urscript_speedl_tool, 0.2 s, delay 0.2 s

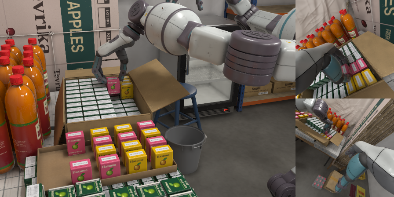R 170 196 1430, 0 100 0, -96 0 -26, 119, tips 21 -14 152, 30 130 154, 6 130 155. L -135 394 1066, -2 100 2, 97 2 25, 42, tips 21 -22 153, 33 -84 155, 9 -84 155. Base. Camera 622, 0 41 91, 100 0 0

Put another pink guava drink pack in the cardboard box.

speedl(in_tool([0.000, 0.000, 0.000, 0.00, 0.00, 0.00]), a=5) # right
rq_move(0) # right
set_thumb([0.000, 0.000, 0.000]) # right
set_index([0.000, 0.000, 0.000]) # right
set_middle([0.000, 0.000, 0.000]) # right
speedl(in_tool([0.000, 0.000, 0.000, 0.00, 0.00, 0.00]), a=5) # left
rq_move(198) # left
set_thumb([-0.006, 0.015, 0.001]) # left
set_index([0.004, -0.007, 0.002]) # left
set_middle([0.000, -0.007, 0.001]) # left
set_base([0.000, 0.000, 0.00])
